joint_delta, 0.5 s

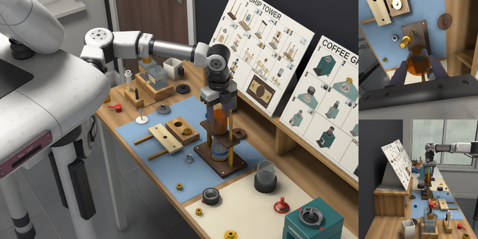R joints -36 101 93 102 80 84 44, 729 -133 187, 0 0 -100, 94 -33 0, 53. Torso joints 671. Camera -439 -973 1329, 59 51 -62, 62 -78 -5

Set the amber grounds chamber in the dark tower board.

R500497504501504496499496
